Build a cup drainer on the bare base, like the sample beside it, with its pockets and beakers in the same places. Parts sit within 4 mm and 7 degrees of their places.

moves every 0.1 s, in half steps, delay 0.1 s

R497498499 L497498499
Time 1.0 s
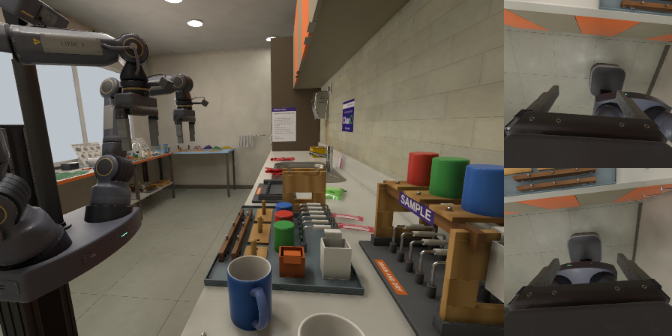C510 R427513412500600500486500401110e360459372 L431516504500600500486500401110e355461520

B503500500
B513501500
B526503501
B538504501
B549505501
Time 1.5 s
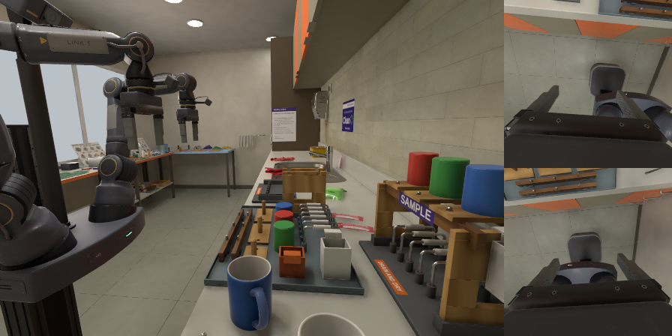C510 R436513411500600500486500401110e369459371 L440516504500600500486500401110e364461520

B558506501
B562506502
R500500500 L500500500 B566506502
B567506502
B565506501
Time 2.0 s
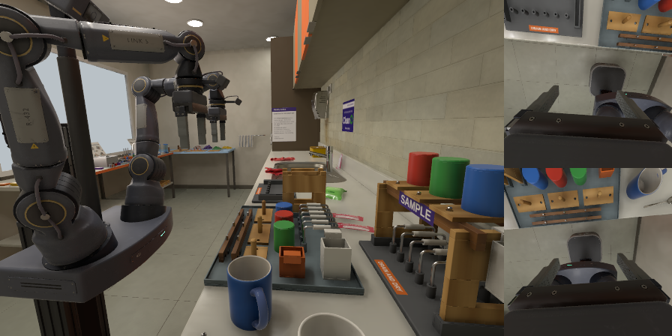C510 R469513410500600500486500401110e402459370 L472516503500600500486500401110e396461518

B559506501
B550505501
B540504501
B529503501
B515502501
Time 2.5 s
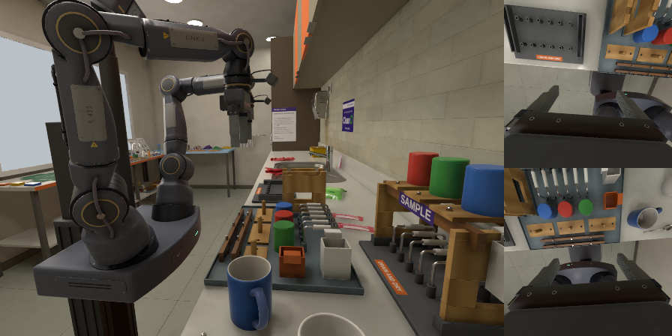C510 R494513410500600500487500401110e427459369 L497516502500600500487500401110e420461518

hold
hold
hold
hold
hold
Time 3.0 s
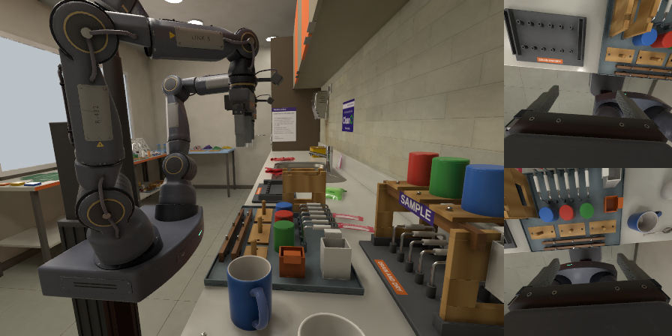C510 R495513410500600500487500401110e428459369 L498516503500600500487500401110e421461518

hold
hold
hold
R486500475 L513506478500500500460
R474500448 L532512454500500500460
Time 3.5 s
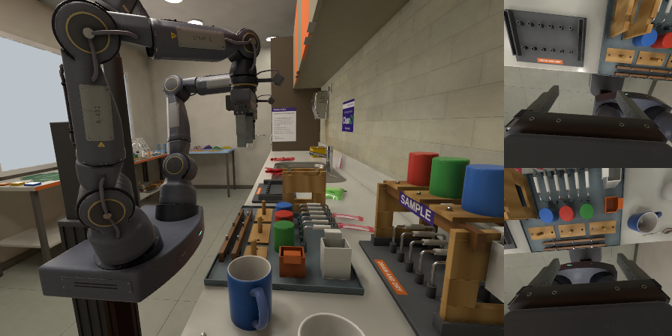C510 R494513409500600500487500401110e427459368 L499517502500600500487500401110e422461518

R459498421 L550518428500500500460
R453498409 L556520417500500500460
R447498400 L562526410500500500460
R448498398 L564526409499500498460
R450498401 L563524412499500498460
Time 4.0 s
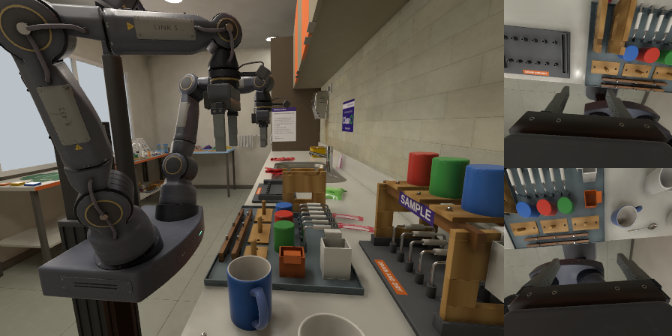C510 R483513385500600500487500401110e409461359 L514523480499600500487500401059e444461514

R450498403 L563522412499500498464
R447500400 L565524411
R448500402 L562524415
R447498400 L563526412
R450498401 L563524412
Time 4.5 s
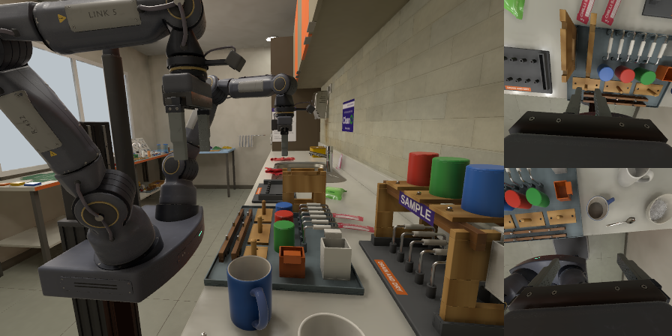C510 R471513363500600501487501401110e395464356 L529528460499600500487500401023e462465505

R450498401 L565526411
R450498403 L562530415
R457498420 L550546430
R466498438e484508497 L540566446
R481498467 L527588469
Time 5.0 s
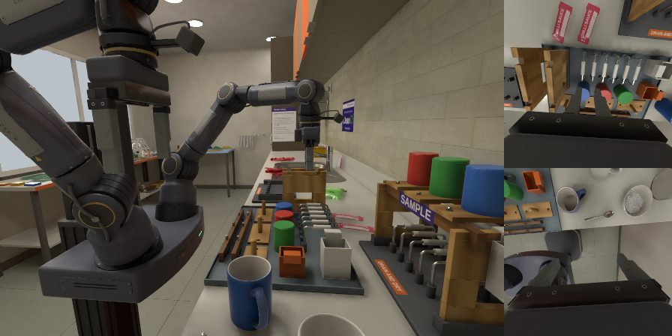C510 R458513338500600501487501401110e383468357 L545540437499600500487500401023e483477485

R492498490 L515600484
L507592495
L502574499
L498540501
L498512501
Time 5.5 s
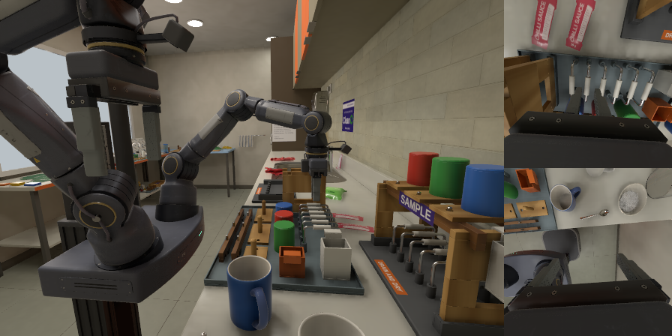C510 R458513336500600500487500401110e383468357 L547561434500600500487500401023e489483483

L499498503500502500500
L499498503
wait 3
L497498503
R497498503 L495496504
hold
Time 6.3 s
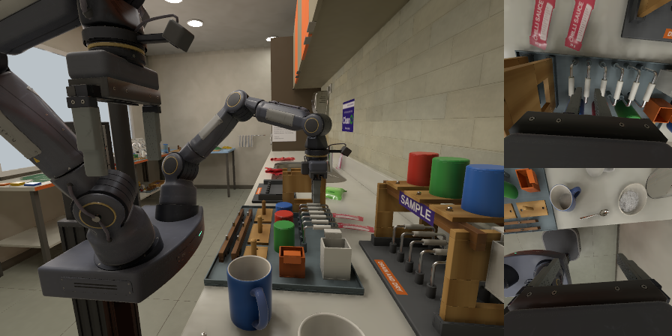C510 R458513336500600500487500401110e383468357 L547561434500600500486500401023e489483483

hold
hold
L499518503
L499538503
L499548503
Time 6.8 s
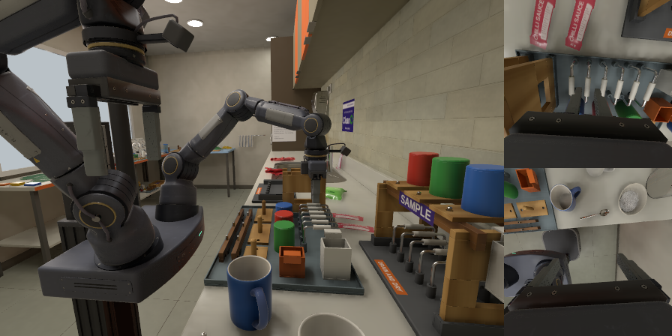C510 R457513336500600500487500401110e383468357 L547563435500600500486500401023e490483483

L499544503
L499528503499498498500
hold
hold
L498496501500500500477
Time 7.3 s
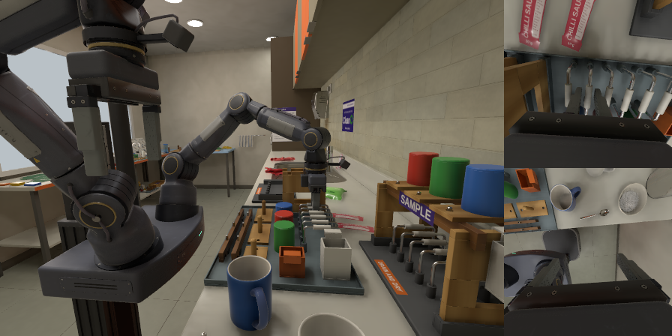C510 R457513336500600500487500401110e383468357 L547571435500600500487500401023e491485483

hold
hold
hold
hold
hold
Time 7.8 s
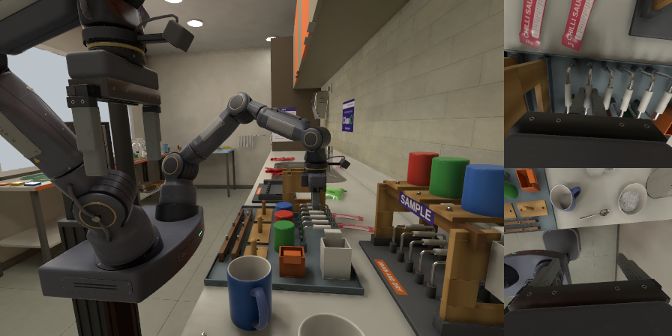C510 R457513336500600500487500401110e383468357 L547571435500600500487500401011e491485482

hold
hold
L499472503
L499440503
L497408503
L498396511
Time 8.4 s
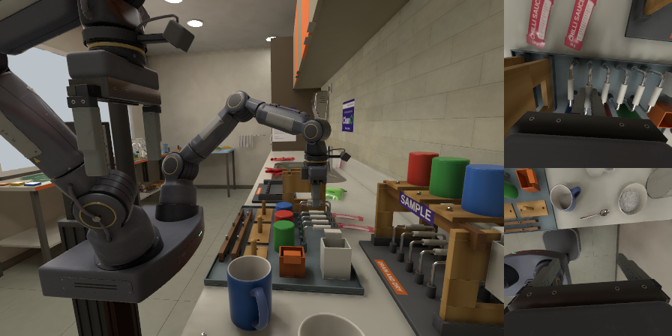C510 R457513336500600500487500401110e383468357 L547563435500600500487500401011e489483483

L496392529e477476524
L492400548
L491400561
L490404564
L490408564
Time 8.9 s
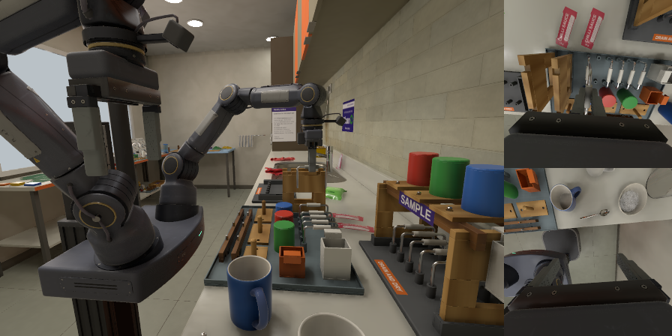C510 R457513336500600500487500401110e383468357 L546534446500600500487500401011e481475491

L491412572
L490448585
L488484603
L485506613
L485510613
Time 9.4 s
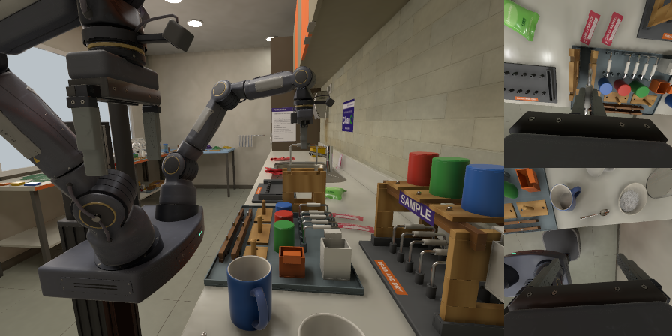C510 R457513336500600500487500401110e383468357 L544523469500600500487500401011e472470502

L484516611
L484524611
L486532610
L485536608
L486538604
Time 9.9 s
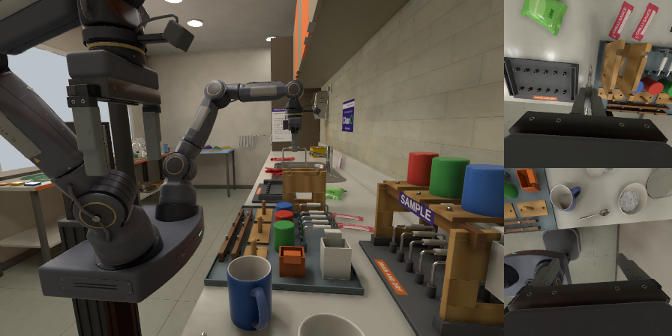C510 R457513336500600500487500401110e383468357 L541530498500600500487500401011e464468513

L485538606
L485538608
R496498501 L485536606
L485538606
L486538604
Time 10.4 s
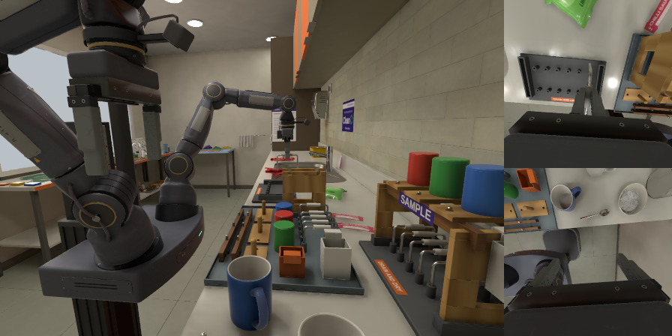C510 R457513336500600500487500401110e383468357 L538540525500600500487500401011e460469520

L487538606
L485538606
L485538606
L486536604
L486536604e515532539
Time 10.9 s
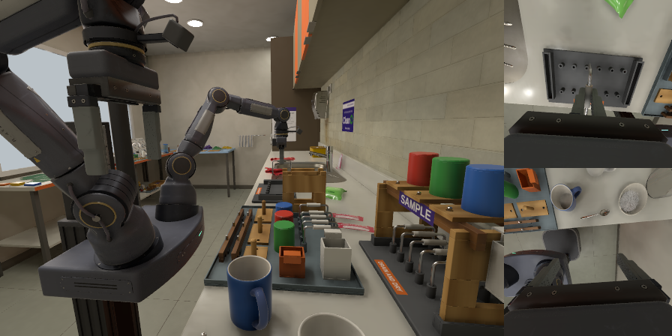C510 R457513337500600500487500401110e383468357 L535551553500600500487500401011e463474527

L486538599
L489544577
L492546546
L496530519
L497510503
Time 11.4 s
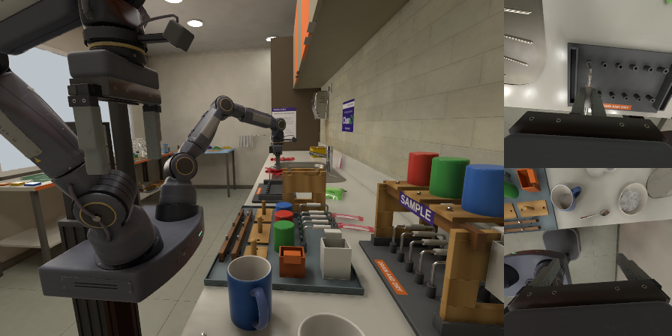C510 R457513337500600500487500401110e383468357 L533561569500600500487500401011e466481534

hold
hold
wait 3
L499496496
hold
hold
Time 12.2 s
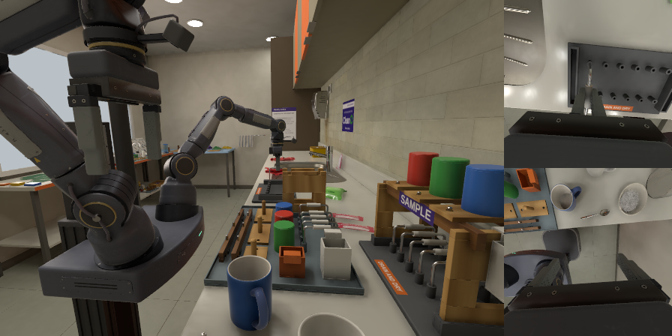C510 R457513337500600500487500401110e383468357 L533561569500600500487500401011e466481534

hold
L497504499
L496508500500502500500
L496516500
L497520499
L497514499
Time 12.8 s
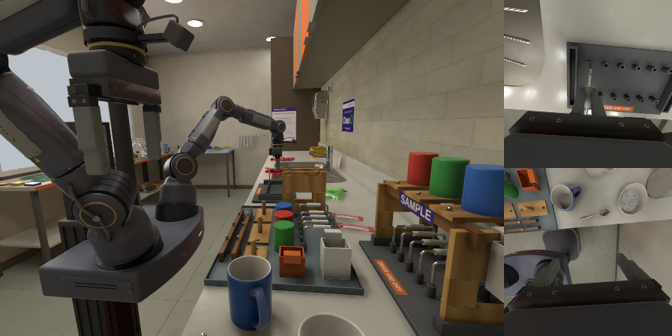C510 R457513337500600500487500401110e383468357 L533564569500600500486500401011e466482534

hold
L498504501
hold
L498506501
L498514501
L498522501
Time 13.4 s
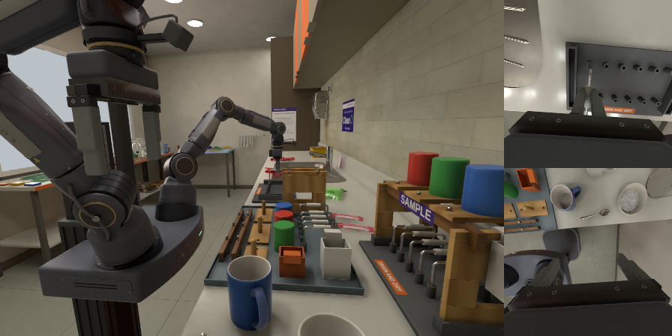C510 R457513336500600500487500401110e383468357 L533565569500600500486500401011e467482535

L498530501
L498530501
L498522501
L498512501
hold
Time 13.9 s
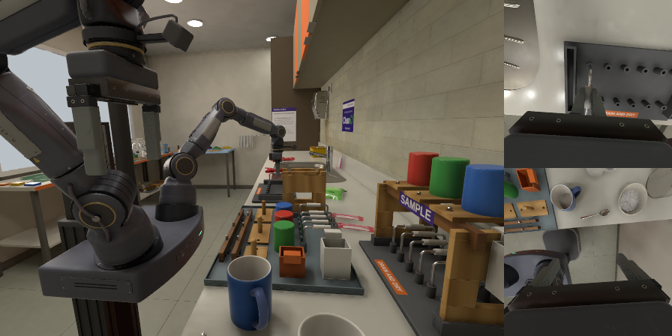C510 R457513336500600500487500401110e383468357 L533569569500600500486500401011e468483535

hold
L498508501500500500510
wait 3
L498502501
hold
hold
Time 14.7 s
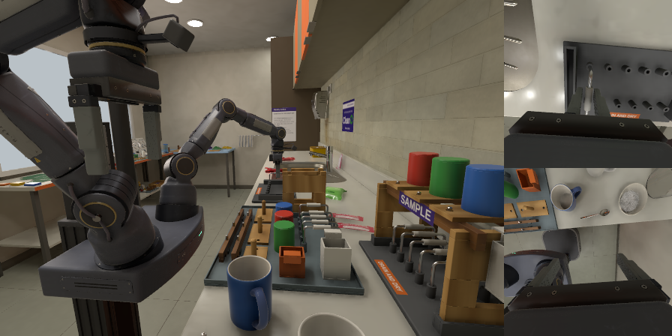C510 R457513337500600500487500401110e383468357 L533571569500600500486500401021e468483535

hold
hold
L497468499
L497436499500500500503
L498408490
L501406474
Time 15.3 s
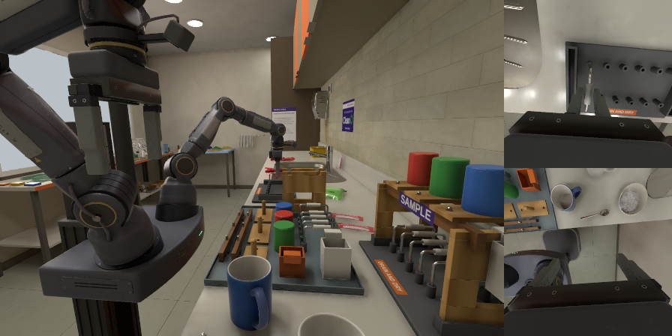C510 R457513337500600500487500401110e383468357 L532562569500600500486500401021e466480534

L504426438
L509458405
L510476385
L511478382
L509480388
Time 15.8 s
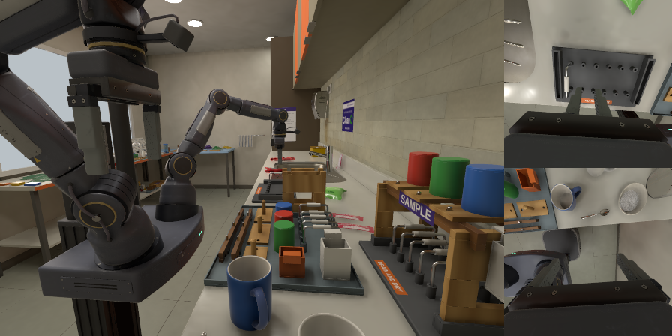C510 R457513337500600500487500401110e383468357 L534549551500600500486500401024e462473527

L510480385
L510480385
L509478383
L509478383
L511478387
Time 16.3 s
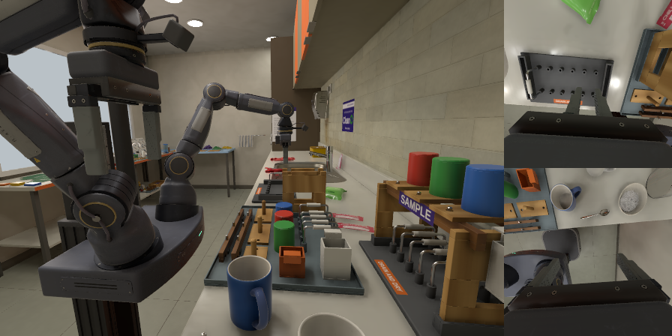C510 R457513336500600500487500401110e383468357 L537543519500600500486500401024e461469518

L511480387
L510480385
L511482387
L510482385
L511484382e537508467
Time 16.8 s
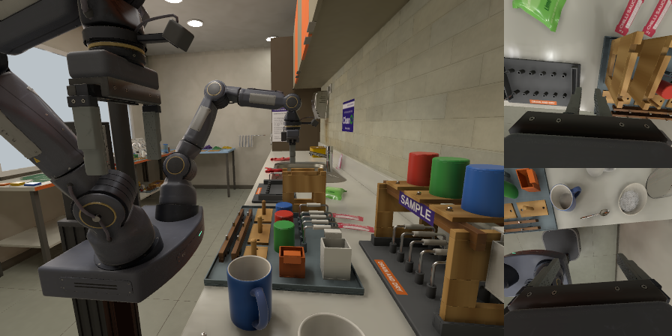C510 R457513336500600500487500401110e383468357 L540539489500600500486500401024e467469510

L510486385
L511490387
L510496385
L510510385
L510526391
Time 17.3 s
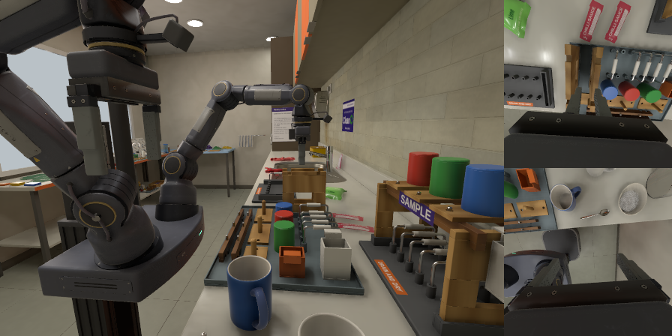C510 R457513336500600500487500401110e383468357 L543536461500600500486500401024e475471500

L509544394
L508558403
L507568412
L507574416
L505570440
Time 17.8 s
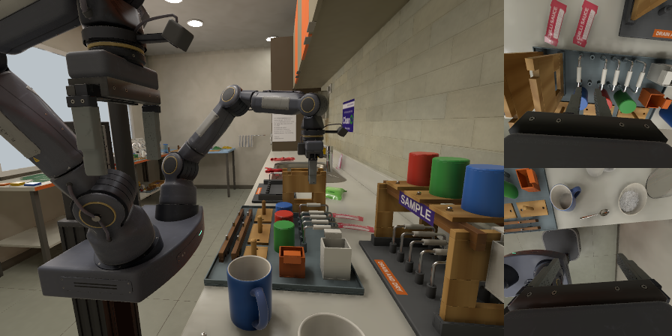C510 R457513336500600500487500401110e383468357 L545551432500600501486501401024e487481481

L502562465
L499536487497498499500
L499512498
hold
L499498503
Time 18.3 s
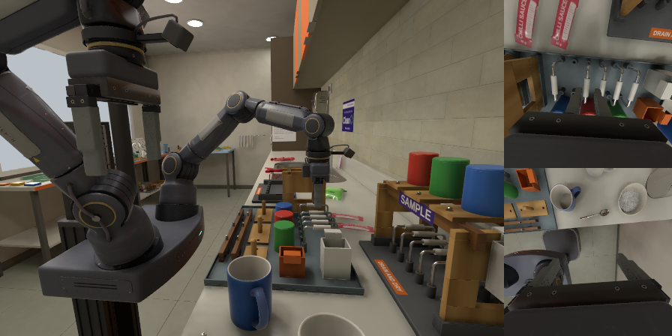C510 R457513336500600500487500401110e383468357 L546561425500600500487500401024e490484477

hold
hold
L497500503
L498500505
hold
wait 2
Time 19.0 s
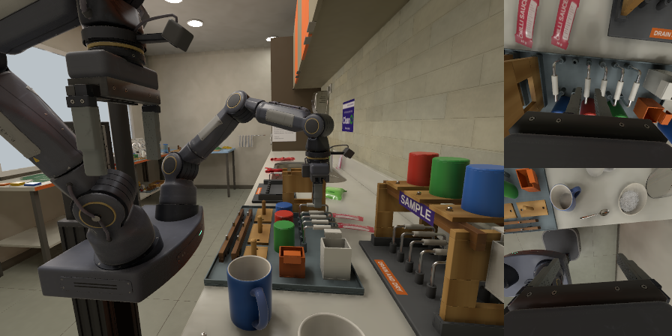C510 R457513336500600500487500401110e383468357 L546561426500600500487500401024e490484478

L499516503
L499534503
L498544505
L497542503500502500500
L497526503
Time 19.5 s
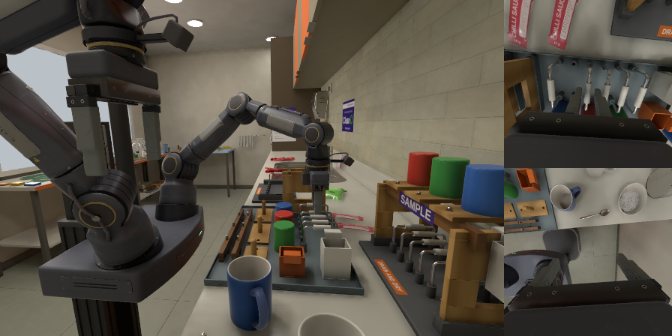C510 R457513336500600500487500401110e383468357 L546569426500600500487500401024e492486477

hold
hold
L498498501500500500476
hold
hold
hold
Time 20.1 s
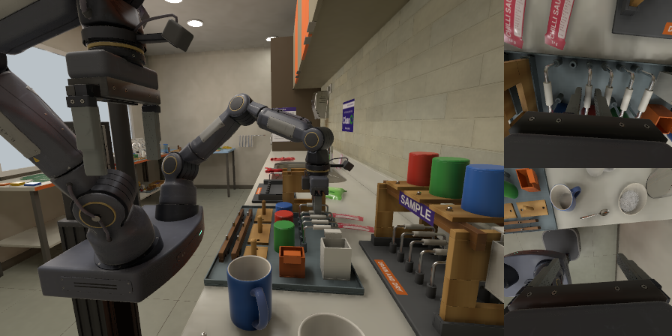C510 R457513336500600500487500401110e383468357 L546571426500600500486500401024e492487477

hold
hold
hold
hold
L499468503
L499436503
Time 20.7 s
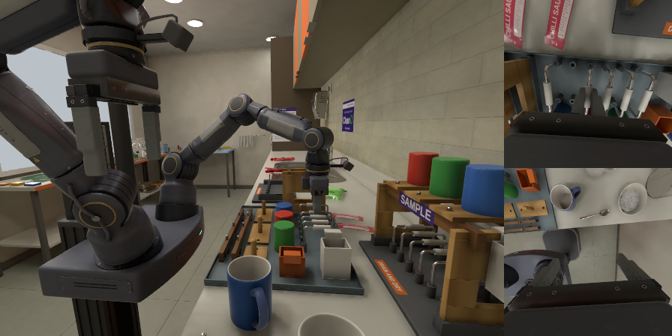C510 R457513336500600500487500401110e383468357 L546570426500600500486500401011e491486477

L498404505e483478511
L495394515e480476514
L495394543
R499498503 L491404566
L488414582
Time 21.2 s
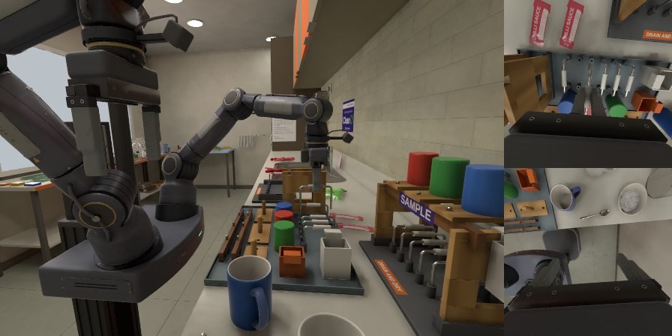C510 R457513336500600500487500401110e383468357 L546546431500600500486500401011e485478483

L488416582
L488418588
L488426592
L486442599
L485460608
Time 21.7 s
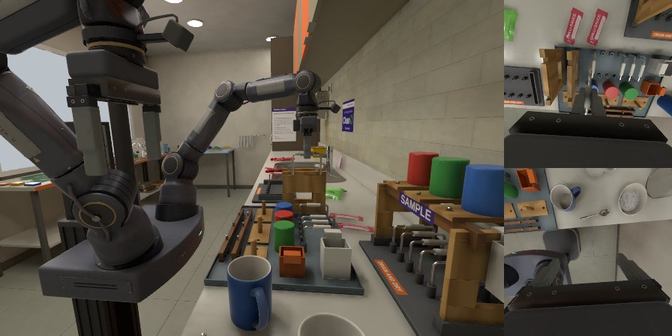C510 R457513336500600500487500401110e383468357 L543526454500600500486500401011e475471496

L484484615
L483506618
L484522615
L485528613
L485536613
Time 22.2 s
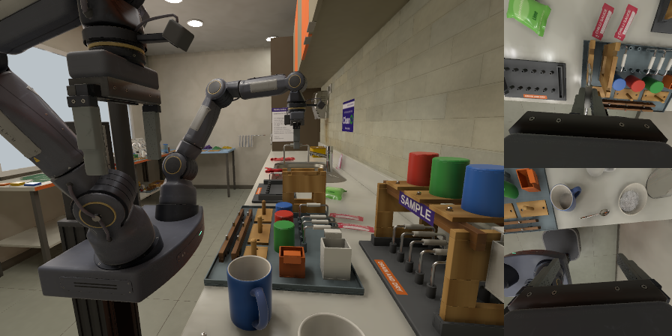C510 R457513336500600500487500401110e383468357 L540524480500600499486499401011e467468507

L485540608
L484542609
L484544611
L485544606
L485544606
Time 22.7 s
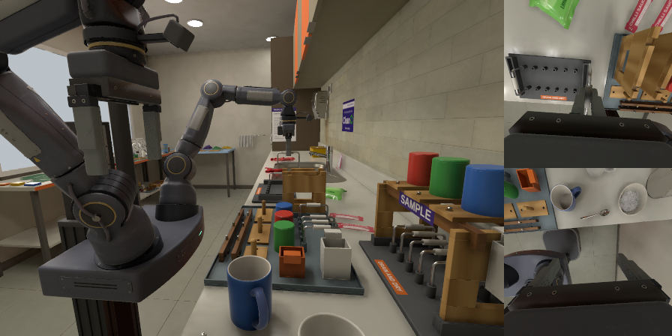C510 R457513336500600500487500401110e383468357 L537536511500600499486499401011e459467517

L484544609
L485544608
L485544608
L485544608e506520534
L485544606
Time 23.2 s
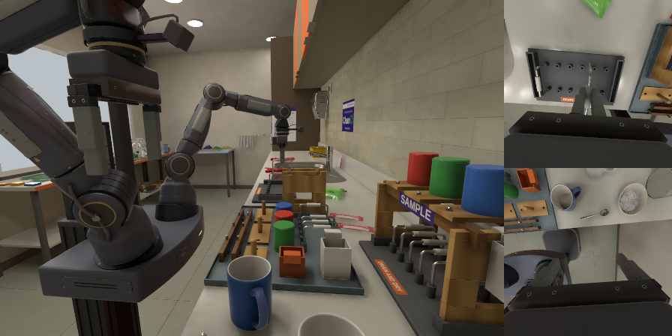C510 R457513336500600500487500401110e383468357 L534548539500600499486499401011e460471524

L486546604
L489550577
L491550548
L495532521
hold
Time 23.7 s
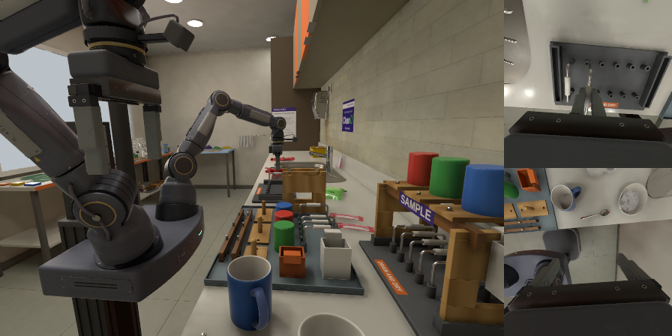C510 R457513337500600500487500401110e383468357 L531561559500600500486499401011e463477531

hold
hold
hold
hold
L497498497
hold
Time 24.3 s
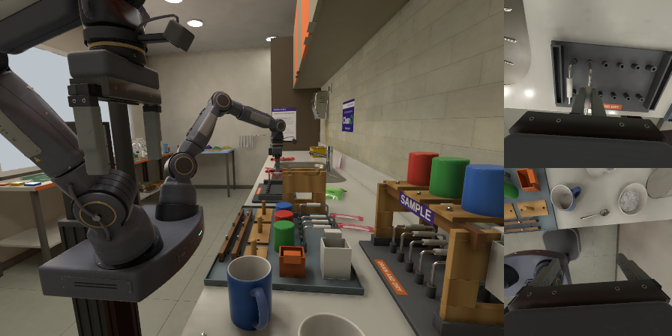C510 R457513337500600500487500401110e383468357 L531561559500600500486500401011e463476531

hold
hold
L499500498
L499506498500498500500
L500516500
L498520501
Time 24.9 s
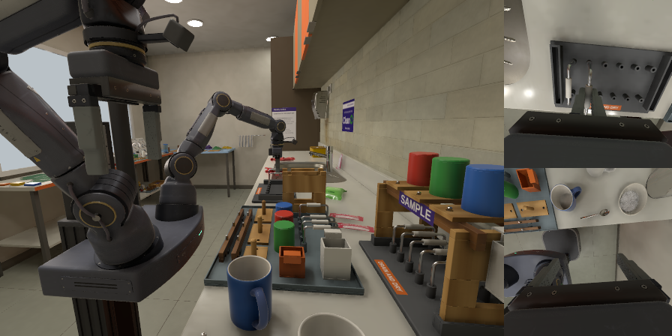C510 R457513337500600500487500401110e383468357 L531563559500600500487500401011e464477531

L498514501
L497506499
hold
hold
L498512501
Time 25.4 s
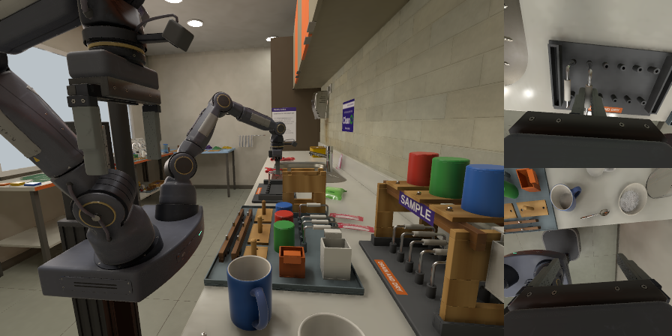C510 R457513336500600500487500401110e383468357 L531565559500600500487500401011e464477531

L498522501
L498530501
L498530501500500500500
L498522501
hold
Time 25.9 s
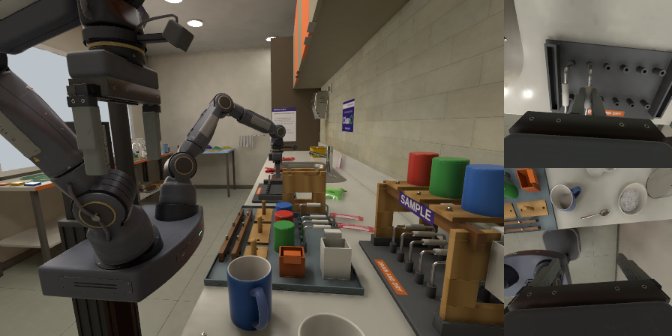C510 R457513336500600500487500401110e383468357 L531569559500600500487500401011e465478532

hold
L498506501500500500510
hold
hold
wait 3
L497498499
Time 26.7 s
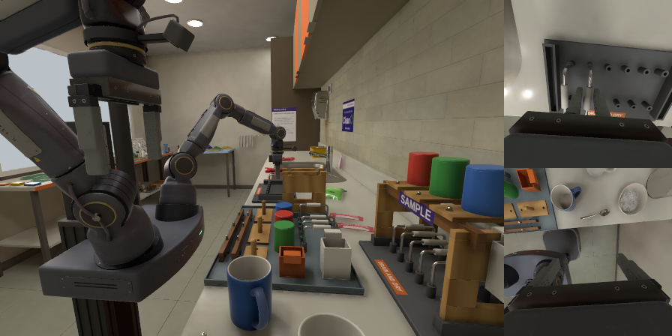C510 R457513337500600500487500401110e383468357 L531570559500600500487500401021e466479532

hold
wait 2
L498468501
L499438498500500500503
L499410492
L500404477
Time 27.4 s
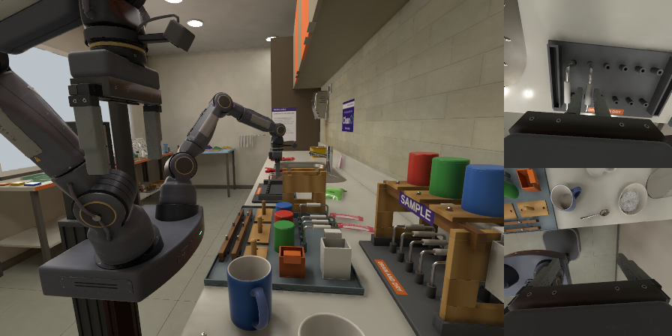C510 R457513337500600500487500401110e383468357 L531562559500600500487500401021e463476530

L504426443
L508454407
L509474389
L511476387
L510478385
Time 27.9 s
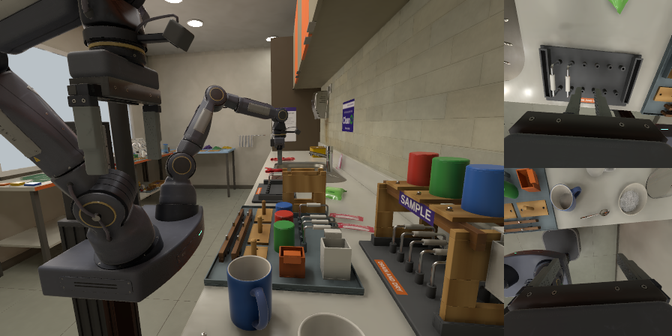C510 R457513336500600500487500401110e383468357 L533548539500600500487500401024e459470523

L510478385
L510476385
L509476389
L509478388
L509478389
